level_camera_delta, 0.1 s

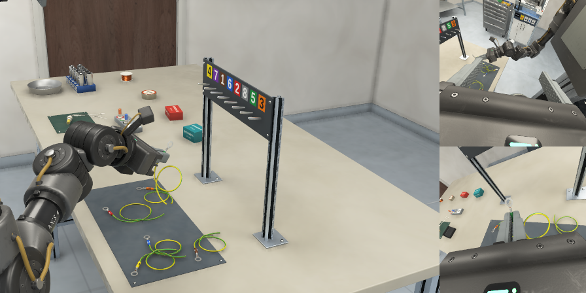R -106 482 1055, 51 43 74, 74 23 -64, 4. L -418 196 1175, 55 34 -76, -80 -5 -60, 110. Camera 666, 1 40 92, 100 -3 0

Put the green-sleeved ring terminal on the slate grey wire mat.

R472522498483489505496 L500500500
